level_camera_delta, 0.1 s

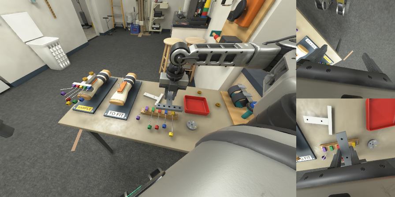R 105 350 335, 0 100 0, 99 0 -16, 25. L -345 194 58, 0 100 0, -86 0 -51, 110. Base. Head -31 47. Camera 1289, 0 73 68, 100 0 0

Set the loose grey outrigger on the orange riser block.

R435485527500501500487 L500500500500500500500 B500500500
